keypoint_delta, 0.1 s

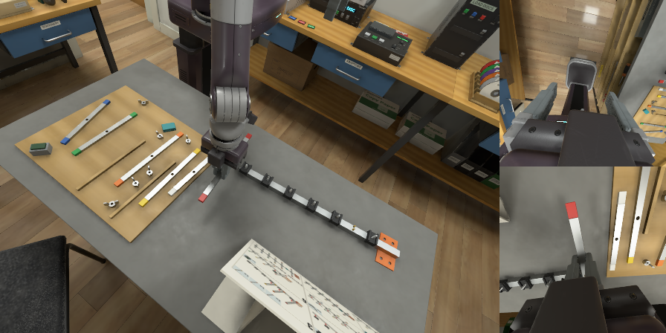R 9 513 335, 0 100 -1, -89 0 46, 13. L 306 271 788, 0 100 0, -55 0 -83, 94. Base. Camera 593, 13 81 57, 99 -16 0

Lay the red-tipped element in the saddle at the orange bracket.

R552500492490501507513501495 L500500500500500500500500500
